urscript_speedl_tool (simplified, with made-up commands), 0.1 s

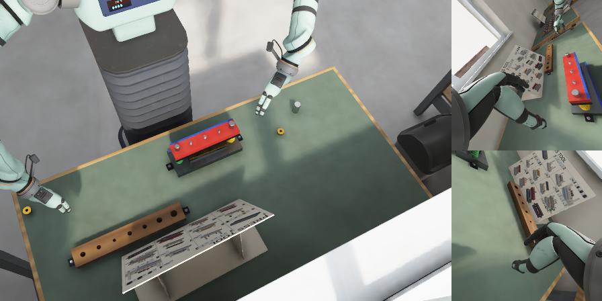R -456 1139 368, 0 100 0, 88 0 -48, 25, tips 12 13 105, 13 65 105, 5 36 63. L 161 964 642, -13 99 -11, 46 16 88, 69, tips 13 2 105, 20 -80 105, 5 -81 105. Base. Camera 1229, 4 89 45, 100 -4 0

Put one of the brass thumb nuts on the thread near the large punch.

right: speedl(in_tool([-0.051, -0.254, 0.036, 0.00, 0.00, -0.29]), a=5)
right: rq_move(176)
right: set_thumb([0.000, 0.000, 0.000])
right: set_index([0.000, 0.000, 0.000])
right: set_middle([0.000, 0.000, 0.000])
left: speedl(in_tool([0.000, 0.000, 0.000, 0.00, 0.00, 0.00]), a=5)
left: rq_move(36)
left: set_thumb([0.000, 0.000, 0.000])
left: set_index([0.000, 0.000, 0.000])
left: set_middle([0.000, 0.000, 0.000])
set_base([0.000, 0.000, 0.00])
